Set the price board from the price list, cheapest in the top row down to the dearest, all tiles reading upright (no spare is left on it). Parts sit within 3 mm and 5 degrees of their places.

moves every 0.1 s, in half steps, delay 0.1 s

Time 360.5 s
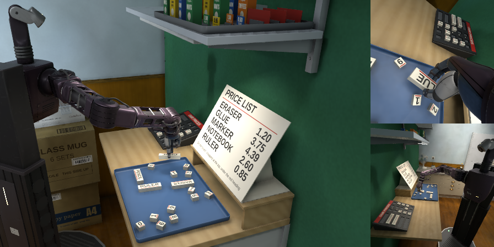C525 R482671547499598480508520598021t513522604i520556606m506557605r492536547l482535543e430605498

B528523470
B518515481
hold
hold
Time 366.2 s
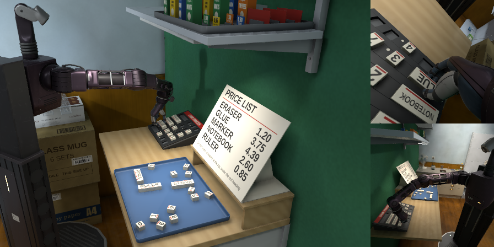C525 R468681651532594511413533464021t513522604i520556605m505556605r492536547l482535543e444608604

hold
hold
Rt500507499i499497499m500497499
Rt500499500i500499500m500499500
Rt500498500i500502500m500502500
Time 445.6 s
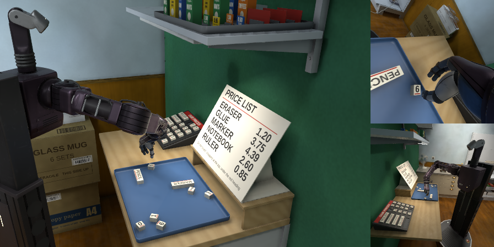C525 R462674544513599509436501577030t513518604i520561605m506561605r492534555l482533550e456600468

R504500361495502509500e417492414
R504502361495502509500e418496427
R505500359493502506500e418496438
R506500362493502506500
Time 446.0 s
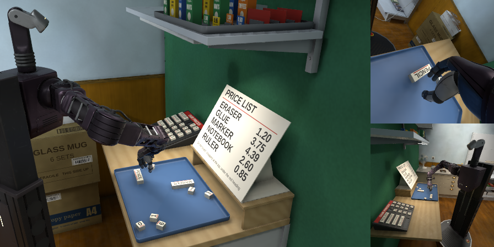C525 R462674520509599507438500578030t513518604i520561605m506561605r492534555l482533550e443599455

R505502359493502506500
R504504361493502506500
R501506360493502506500e460484481
R500506361495502507500e481466493
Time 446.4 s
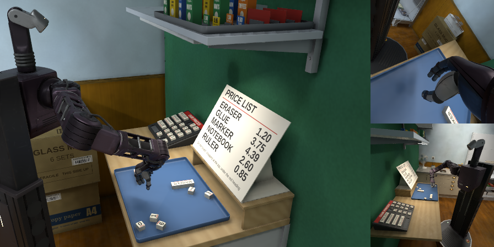C525 R463674492505600504439500579030t513518604i520561605m506561605r492534555l482533550e429598446

R499510365495502507500e499462502
R499516380494502504500e509478505
R498524401494502504500e511504504
R499532434e511520504
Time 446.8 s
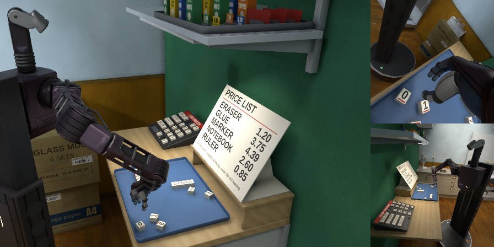C525 R462678464501600501440500580030t513518604i520561605m506561605r492534555l482533550e427593446

R501532464
R500520487
hold
hold
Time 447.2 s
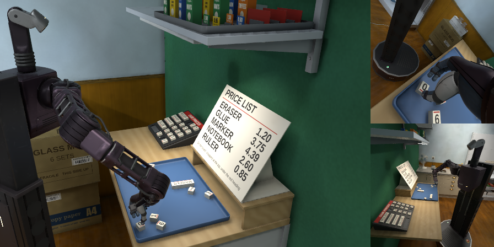C525 R462682459500600501440500580030t513518604i520561605m506561605r492534555l482533550e428596446

hold
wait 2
R500500504
hold
hold
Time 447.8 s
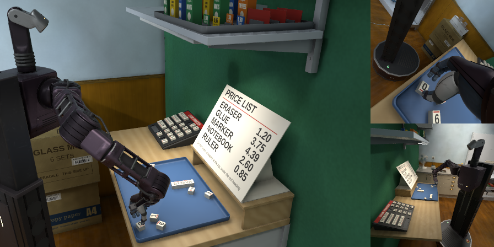C525 R462682459500600500440500580030t513518604i520561605m506561605r492534555l482533550e428596446

hold
R501512503
R501524503499498502500
R501530503
R500526504t500505500i500496500m500495500
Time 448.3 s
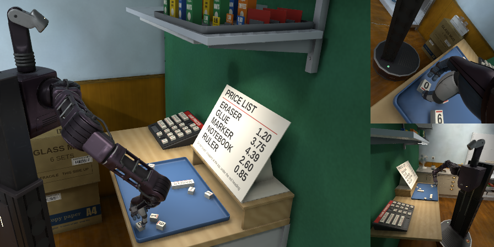C525 R463685459500600500440500580030t513518604i520561605m506561605r492534555l482533550e429598446

R499516504
R499508502i500496500m500495500
Rt500499500i500496500m499500500
Rt500501500i499499500m500499500
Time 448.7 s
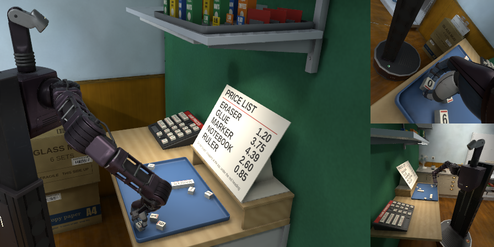C525 R463688460499600500439500580024t513521604i520558605m506557605r492534555l482533550e431601447

Rt501507499i499498500m500496499r500500499l500500499
Rt501513497i499496499m500494498r500500497l500500498
R499500504t501513497i499495499m500494498
R499488504t501513496i499493498m499492497l501500498
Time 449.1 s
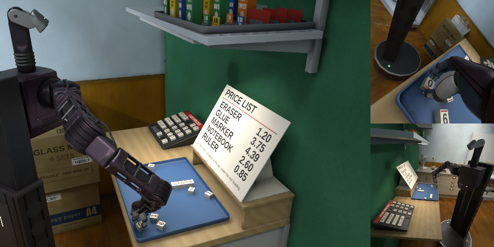C525 R463688459499600500439500580022t513523604i520557605m505557605r492534553l482533549e431601447

R499470504r500500498l501501498
R507450515500506500500r500500498
R523436536500514500500m500493498r500500498l500500498
R546436566502526501500
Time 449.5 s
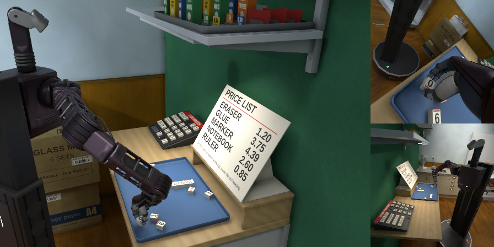C525 R465680462500600500443500582021t513522604i519557605m505556605r492534551l483533546e429595446

R569450591504538501500r500500498l500500498e528480517
R578462601506542502500
R572470595506538502500
R555476576504530501500r499501499l500501499
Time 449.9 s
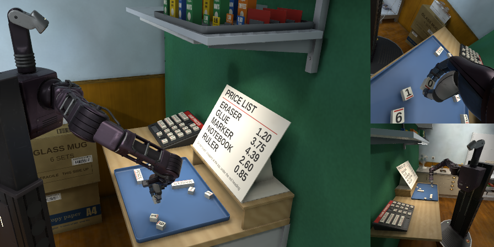C525 R477672478499600502462497593021t513523604i519557605m505556605r492533549l482533544e434593449

R537482556502520501500
R521488535502510501500
Rt500513497r500501499l500501499
R502498507501502498500
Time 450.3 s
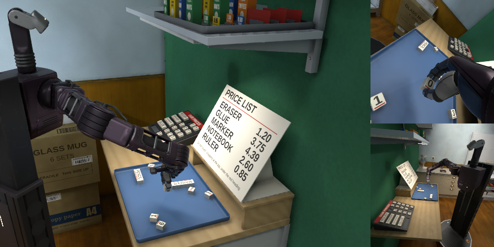C525 R484669488498600504474496596021t513522604i519557605m505556605r491534548l482535544e439593452

hold
R499498502
B501500501
Ri500494499r500501499 B504503510
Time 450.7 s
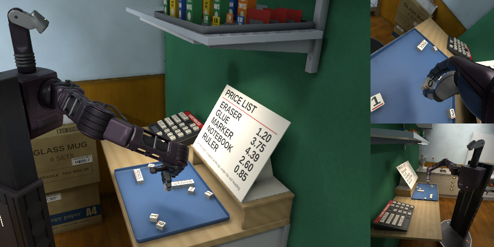C525 R484669488499600504474496597021t512522604i519557605m505556605r492535548l482535543e438593452

B509509525
B516515543
B521520556
B524523564
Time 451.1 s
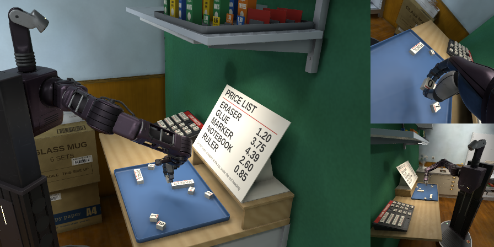C525 R485669510498600504464496593021t512522604i520556605m505556605r492536547l482535543e444592470

B524524566
B522522562
B518518550
B513512535
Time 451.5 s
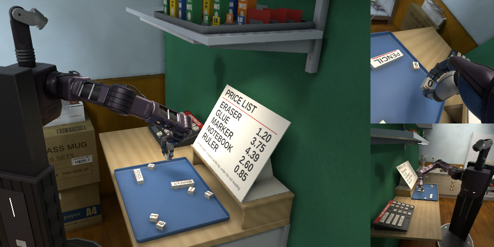C525 R482669544498600503449496586021t512522604i520556605m505556605r492536547l482535543e447592493

B507506518
hold
hold
hold
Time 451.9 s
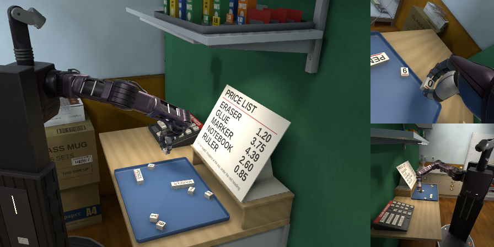C525 R480669553497600503445496584021t512522604i520556605m505556605r492536547l482535543e448593505

hold
hold
hold
hold
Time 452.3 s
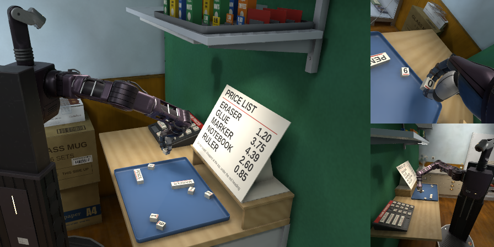C525 R480669553498600504445496584021t512522604i520556605m505556605r492536547l482535543e448593504

R504498521497500500500
R511498544496500502500
R521498576492500504500
R528496599488504503500t502513496
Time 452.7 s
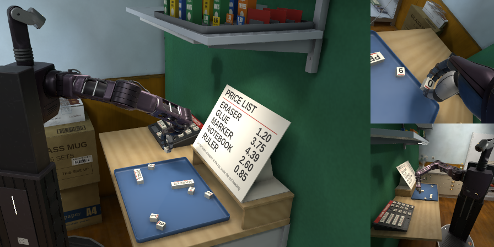C525 R481669558497600502445497584021t512522604i520556605m505556605r492536547l482535543e450593507

R537494624486520502500
R541490638486540499500
R543488639486566492500
R542484633488584486500
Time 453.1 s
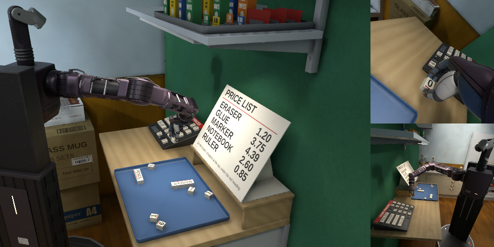C525 R489668582495600493461505592021t513523604i520557605m505556605r492536547l482535543e458595522

R539476618492590481500
R537468604496586479500
R529468595500582477500
R522472592503578477500
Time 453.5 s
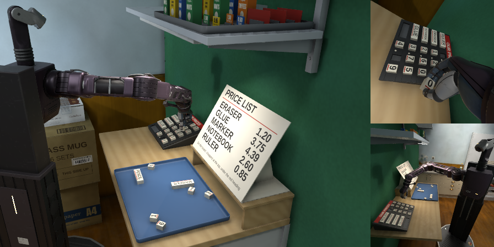C525 R498663604500599488519512597021t513523604i520557605m505556605r492536547l482535543e462595532

R515476597504578475500
R512482610506584474500
R509486620510590472500
R509502617513584474500
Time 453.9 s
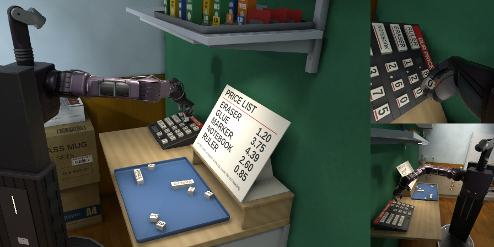C525 R501660623508599487568504573021t513523604i520557605m505556605r492536547l482535543e464600545

R508520599515570478500
R508534563511548486500
R508534532507530491500e483526556
R507522508e493508528
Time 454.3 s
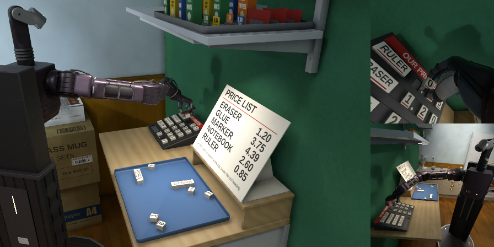C525 R503664641514598490592490538021t513523604i520557605m505556605r492536547l482535543e461612568

R502508501501504496500
hold
hold
hold
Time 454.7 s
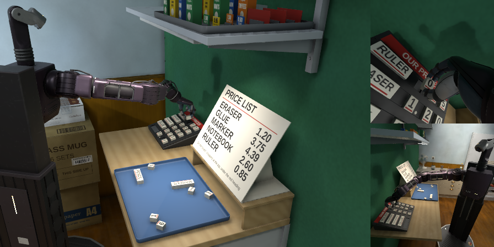C525 R504667642516598490593488535021t513523604i520557605m505556605r492536547l482535543e461613572

hold
hold
R498496496
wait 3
R500510500
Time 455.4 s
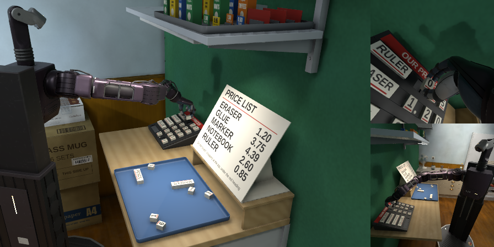C525 R504666641516598490593488535021t513523604i520557605m505556605r492536547l482535543e461612571

R500522503498498499500
R500526503
R499520502
R500514500
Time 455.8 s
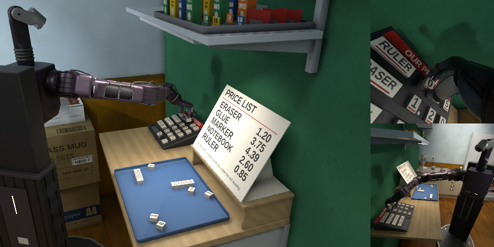C525 R504670642517598490593488536021t513523604i520557605m505556605r492536547l482535543e460614572

R502512501501500498500
R502506504504500498500
R502502504511498496500
R500502500523496490500
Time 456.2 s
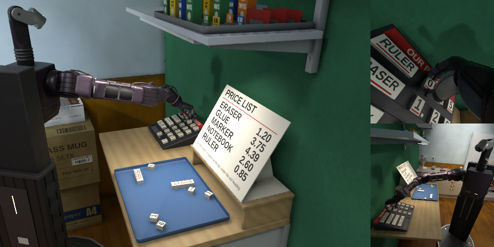C525 R505672642517598492592487536021t513523604i520557605m505556605r492536547l482535543e460615573

R497506490533494488500
R495506491525494492500
R497506495
R497504498503500500500t501512497i499494498
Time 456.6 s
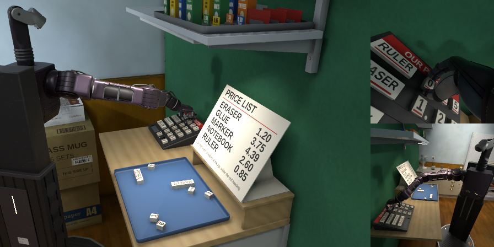C525 R505674642524597508590475536021t513523604i520557605m505556605r492536547l482535543e461615566

hold
hold
hold
Rt500506499i500497499m500496499
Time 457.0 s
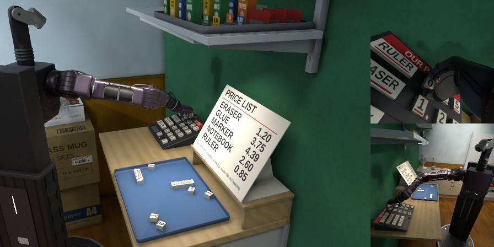C525 R505674642524597509590475535021t513523604i520557605m505557605r492536547l482535543e461615566

Rt500499500i500499500m500499500
Rt500498500i500502500m500502500
R497498500t500497500i500503500m500503500
hold
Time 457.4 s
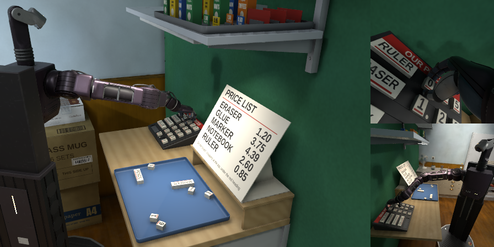C525 R505674642524597509590475535025t512521604i520559605m505559606r492536547l482535543e461615566

hold
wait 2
R496488499
R493472497t500499500m500501500r500499502l500499501
R484448488r500498505l500499503
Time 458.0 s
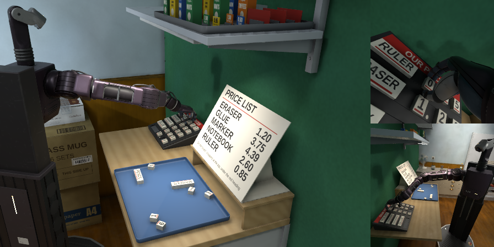C525 R505674642524597509590475535028t512519604i520560605m505560606r492536547l482535543e461615566

R478428473498500499500r500498504
R472422442497500498500t500496500i500503500m500503499r500499506l501499505
R470430409l500500503
R468442383
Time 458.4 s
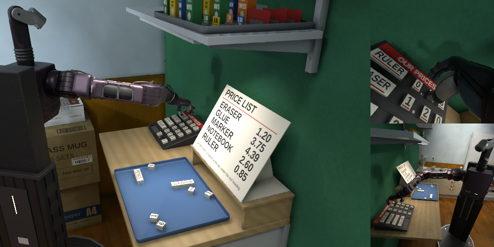C525 R501660634525597508590474535032t512517604i520562605m505562605r492533553l482534547e464606553

R470456368497500500500l500500501
R476468363499506502500r500500501l501499502
R484480359499516504500e472430394
R493490359502528507500
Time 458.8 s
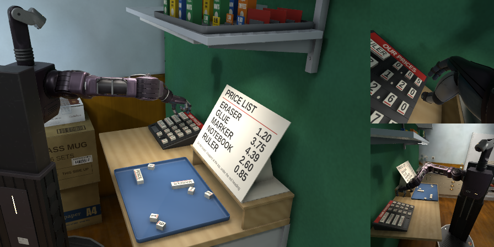C525 R496652609525596507591474533036t512515604i520563605m505564605r492534555l482533549e461591531

R497498359505538509500
R501506358508546509500
R506508359510550510500
R510512359511552509500
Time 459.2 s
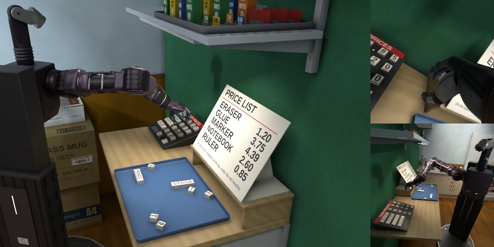C525 R496651581522597506597478508036t512515604i520563605m505564605r492533555l483533550e453581515

R512516361511554509500
R514518360512556507500
R517520363513558506500
R522524364516558505500
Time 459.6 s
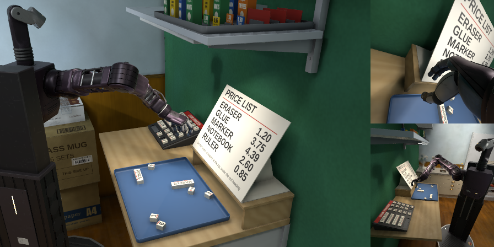C525 R498654557519598507595483475036t512515604i520563605m505564605r492533555l483533550e447577507

R527530368515558504500e470510463
R534536371516556502500
R543542376514554501500
R554550384513552500500
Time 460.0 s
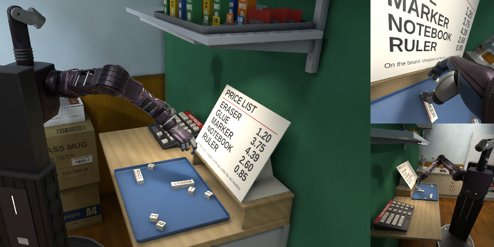C525 R503660530520597511579491439036t512515604i520563605m505564605r492533555l483533550e440579499

R561560395511550499500
R561564411512544497500
R554566433510536497500
R541558456505526497500
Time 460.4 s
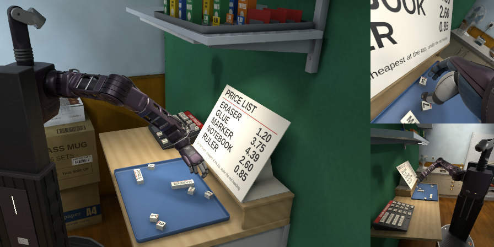C525 R515672508524596513554498416036t512515604i520563605m505564605r492533556l483533550e444587501

R529548480501516498500
R517530495
R506514505498502499500
hold
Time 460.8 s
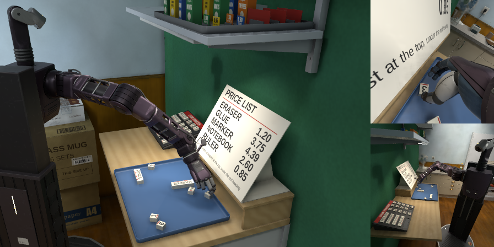C525 R522682502526596513542501409036t512515604i520563605m505564605r492533556l483533550e449596506

hold
R498498503500500500500
hold
hold
R498508503
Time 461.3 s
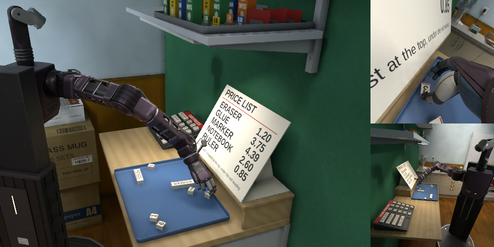C525 R522682502527596513542500409036t512515604i520563605m505564605r492533556l483533550e450596507

R498516503
R499520502
R499518502
R498516503
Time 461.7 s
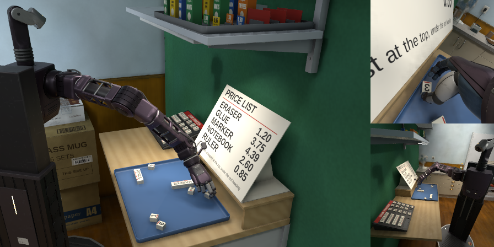C525 R522686502527595513542500409036t512515604i520563605m505564605r492533556l483533550e451599508

R498514503t500505500i500495500m500496500
R499510502
R499506502i500495500m500496500
Rt500503500i500495500m500496500
